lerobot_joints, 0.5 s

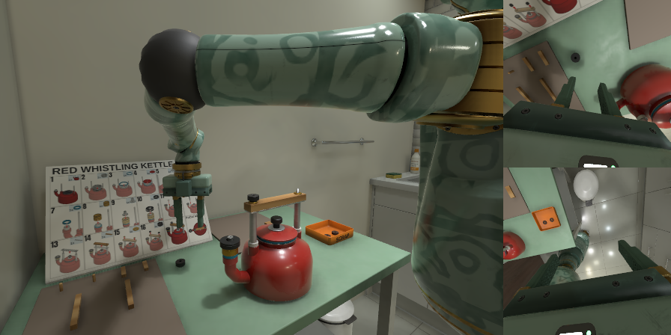R joints 164 51 -138 110 -86 108 -172, 381 -297 410, 3 0 -100, -1 -100 0, 110. L joints 102 56 -115 81 -107 87 -36, 509 402 130, -2 -1 -100, -56 -83 1, 42. Torso joints 389. Base. Camera -42 570 345, 83 -54 -13, -54 -84 0
{"right_j1.pos": 164.1, "right_j2.pos": 51.1, "right_j3.pos": -138.0, "right_j4.pos": 110.4, "right_j5.pos": -86.5, "right_j6.pos": 108.1, "right_j7.pos": -172.5, "right_grip.pos": 100, "left_j1.pos": 102.3, "left_j2.pos": 55.6, "left_j3.pos": -115.0, "left_j4.pos": 80.9, "left_j5.pos": -107.2, "left_j6.pos": 86.8, "left_j7.pos": -36.3, "left_grip.pos": 38, "t1.pos": 388.7, "forward.pos": 0.0, "left.pos": 0.0, "turn_left.pos": 0.0}

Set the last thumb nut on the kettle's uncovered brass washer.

{"right_j1.pos": 164.1, "right_j2.pos": 51.2, "right_j3.pos": -138.0, "right_j4.pos": 110.4, "right_j5.pos": -86.5, "right_j6.pos": 108.1, "right_j7.pos": -172.5, "right_grip.pos": 100, "left_j1.pos": 89.6, "left_j2.pos": 47.7, "left_j3.pos": -110.8, "left_j4.pos": 61.8, "left_j5.pos": -103.1, "left_j6.pos": 79.6, "left_j7.pos": -18.1, "left_grip.pos": 38, "t1.pos": 388.7, "forward.pos": 0.0, "left.pos": 0.0, "turn_left.pos": 0.0}
